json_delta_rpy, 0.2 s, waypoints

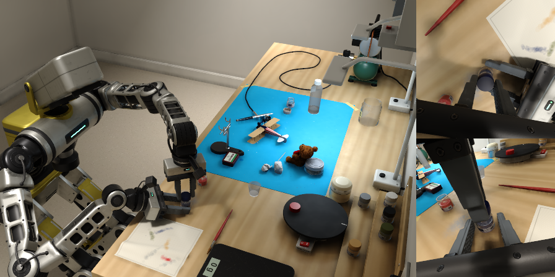R 514 -65 14, 71 59 -37, 64 -77 0, 41. L 519 -60 55, 0 0 -100, -77 -64 0, 30. Camera 972 -964 935, -32 76 -56, 92 39 1

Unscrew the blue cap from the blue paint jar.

{"right": {"position": {"x": -0.1, "y": 0.0, "z": 3.3}, "rotation": {"roll": 0.4, "pitch": -0.9, "yaw": 0.0}}, "left": {"position": {"x": 0.3, "y": 0.0, "z": -0.1}, "grip": 0.00}}
